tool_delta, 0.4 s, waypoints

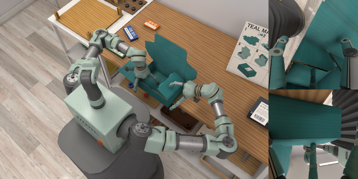R 62 1249 837, -81 40 44, -58 -45 -68, 142, tips 0 -112 126, 97 56 127, -10 6 148. L -96 1334 954, 3 100 3, -30 -2 95, 142, tips 0 83 146, 71 -41 147, -70 -41 147. Base. Camera 1346, -10 83 56, 99 12 0

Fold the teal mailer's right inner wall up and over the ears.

R516494518523513492499t500505503i500500500m497498502 L502502511502504499492t500494503i499500500m500506502 B500500500
